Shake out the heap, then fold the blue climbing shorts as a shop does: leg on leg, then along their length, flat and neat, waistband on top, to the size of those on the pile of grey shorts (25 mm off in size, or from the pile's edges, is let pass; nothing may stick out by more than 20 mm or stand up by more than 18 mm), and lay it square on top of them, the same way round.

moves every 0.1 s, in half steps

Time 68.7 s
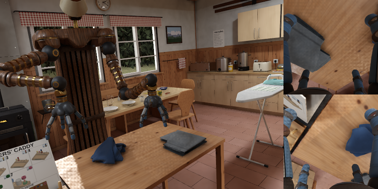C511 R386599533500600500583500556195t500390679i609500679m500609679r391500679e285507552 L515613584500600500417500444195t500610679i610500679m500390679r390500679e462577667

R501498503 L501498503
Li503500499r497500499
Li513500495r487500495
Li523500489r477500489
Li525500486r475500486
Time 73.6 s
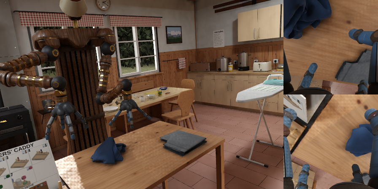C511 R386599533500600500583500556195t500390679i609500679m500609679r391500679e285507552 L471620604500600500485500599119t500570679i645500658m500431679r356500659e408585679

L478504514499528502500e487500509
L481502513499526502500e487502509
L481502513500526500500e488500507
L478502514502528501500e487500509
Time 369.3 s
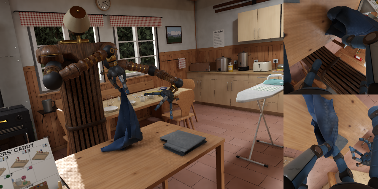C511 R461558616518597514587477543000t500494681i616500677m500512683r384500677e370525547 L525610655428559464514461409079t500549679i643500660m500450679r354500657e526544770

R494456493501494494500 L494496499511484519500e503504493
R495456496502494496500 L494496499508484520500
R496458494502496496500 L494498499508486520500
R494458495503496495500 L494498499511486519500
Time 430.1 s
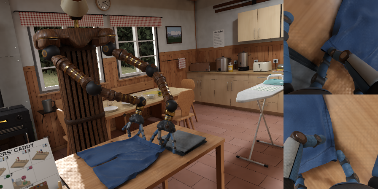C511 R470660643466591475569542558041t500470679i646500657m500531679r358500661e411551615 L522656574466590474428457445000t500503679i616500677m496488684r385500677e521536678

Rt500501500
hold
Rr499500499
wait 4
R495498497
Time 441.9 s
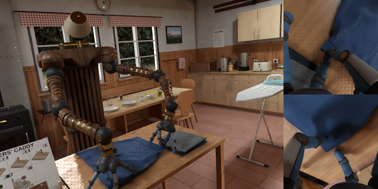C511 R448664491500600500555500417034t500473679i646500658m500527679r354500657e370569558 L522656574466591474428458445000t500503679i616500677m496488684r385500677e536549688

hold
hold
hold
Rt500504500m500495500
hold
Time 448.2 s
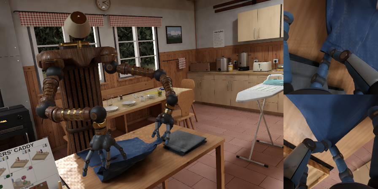C511 R442637499500600500555500417000t500489678i615500677m500508680r384500677e351567551 L520644580459586470415452480000t500503680i616500677m496488684r385500677e538549699

R482454525500500500500 L488474516489520495500
R484456525 L490474517489520495500
R484458525e484488492 L489476515489520495500
R481460526 L489478515489520495500
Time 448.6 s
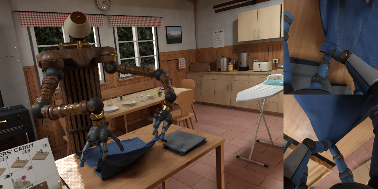C511 R439628505500600499555499417000t500489678i615500677m500508680r384500677e344567550 L518639583458585469411455497000t500503680i616500677m496488684r385500677e539548705

R479462525 L490478517489518495500
R480464528 L487478518491520496500
R479464530 L489480519491520496500
R479468530 L487482518488520497500e501500512
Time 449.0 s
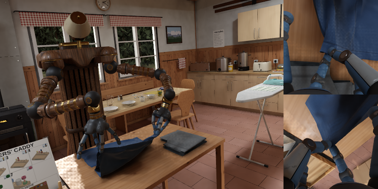C511 R435620511501600500555499417000t500489678i615500677m500508680r384500677e338567549 L515634587457584468410459514000t500503679i616500677m496488684r385500677e540548710

R477470529e480482491 L486482520488520497500e500500513
R476470531e474466485 L488482521489520495500
R476470533e472462484 L486482520488520492500
R475472535e472460484 L486484520488522492500
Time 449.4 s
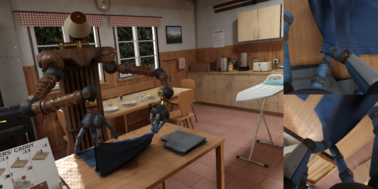C511 R430614518500600500555499417000t500489678i615500677m500508680r384500677e331562547 L513631591456583468412465531000t500503679i616500677m495488684r385500677e540547715

R474472536e471460486 L485484522488522492500
R473472538e470460488 L484482524488522492500
R473472538e473470492 L486482524488522492500
R472472540e472470493 L484484524488522492500
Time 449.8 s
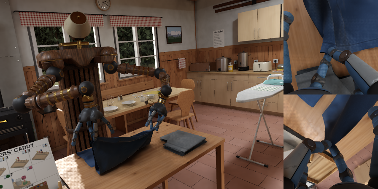C511 R424608526500600500555499417000t500489678i615500677m500508680r384500677e323554544 L510628596455583467417474549000t500503679i616500677m495488684r385500677e541547721

R471474542e472466493 L484486525488522492500
R470476541e473472496 L484486525487522494500
R470478541e476486500 L484488525487522494500
R470480541e477478498 L484488525488522492500
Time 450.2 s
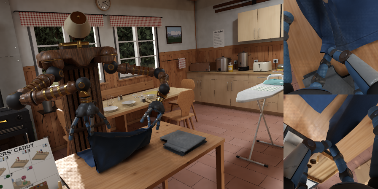C511 R418603535500600500555499417000t500489678i615500677m500508680r384500677e315548544 L506625601454582467425484564000t500503679i616500677m495488684r385500677e540548727

R471482542e476464495 L482490525488522492500
R471484542500500500500e477470498 L484490524488520492500
R471488542 L484492524488520492500
R470490539 L484494525488522492500
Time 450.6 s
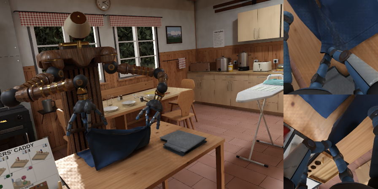C511 R412601544500600499555499417000t500489678i615500677m500508680r384500677e309543544 L503624606454582466436496576000t500503679i616500677m495488684r385500677e539548733

R472494540 L484496525488522492500
R473498538 L484498524490522493500
R473502538 L484500524490520493500
R473508538e482502505 L484502524491520491500
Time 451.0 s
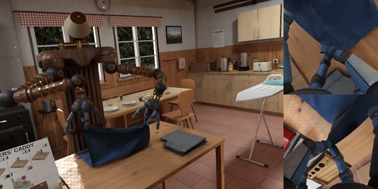C511 R406601553501600499555499417000t500489678i615500677m500508680r384500677e304545545 L500624611453582466449506586000t500503679i616500677m495488684r385500677e538551738

R472512540e481482502 L485504526491520491500
R472514540e478470500 L484506525491520491500
R470516539e480484504 L484508525491520491500
R470520539 L484510525491520491500
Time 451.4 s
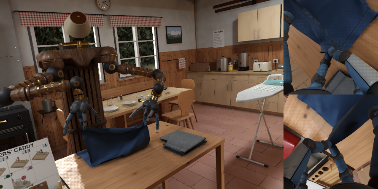C511 R401605562500600499555499417000t500489678i615500677m500508680r384500677e298541546 L497626617454583468464516592000t500503679i616500677m495488684r385500677e537552742

R471522537 L484510524491518491500
R472522535 L483510523491520491500e496506514
R473524538 L484512524489520490500e496504514
R474526536 L484514524489520490500e496504514
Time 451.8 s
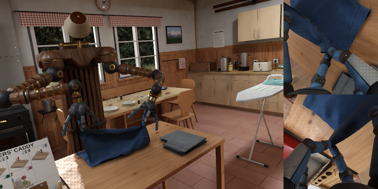C511 R395610570500600500555499417000t500489678i615500677m500508680r384500677e293546549 L493629622455583468479525594000t500503679i616500677m495488684r385500677e535553747

R473528534 L484514524491520491500
R476528533 L488512521491518491500
R477528531 L486512520490520493500
R477526529 L486514520491520491500
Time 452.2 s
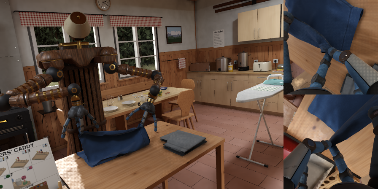C511 R390617576500600500555500417000t500489678i615500677m500508680r384500677e289551552 L491632626455583468495533594000t500503679i616500677m495488684r385500677e534555750

R478524527e489512510 L489514519491518491500
R481526526e489508508 L489512519491518491500
R483526527e489512508 L487514518494520490500
R482526525 L488516516494520490500
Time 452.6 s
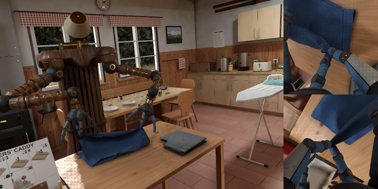C511 R386623582500600500555500417000t500489678i615500677m500508680r384500677e286553554 L488636630456585469511539591000t500503679i616500677m495488684r385500677e533556753

R481528522 L490516517494518490500
R483530521 L490516517494518490500
R483530521 L488516516493518492500
R483530521 L490518515493518492500
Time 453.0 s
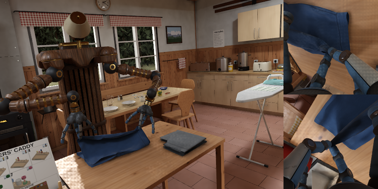C511 R383630587500600500555500417000t500489678i615500677m500508680r384500677e283558557 L486640633458586470527543586000t500503679i616500677m495488684r385500677e532557755

R483532521 L490518515494518490500
R486532520 L489518515494518490500
R487530518 L491518514494518490500
R488528516 L491518514494518490500
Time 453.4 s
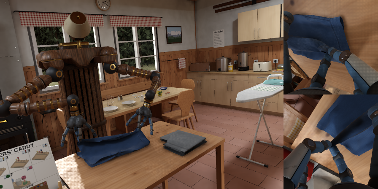C511 R380637591500600500555500417000t500489678i615500677m500508680r384500677e281562560 L485644636460587472541545579000t500503679i616500677m494488684r385500677e531558756

R486528516 L492516512494518490500
R487526514 L493516510494518490500e505494494
R490524513e492524516 L493514510493518492500
R491524514e494528517 L494512508494516493500
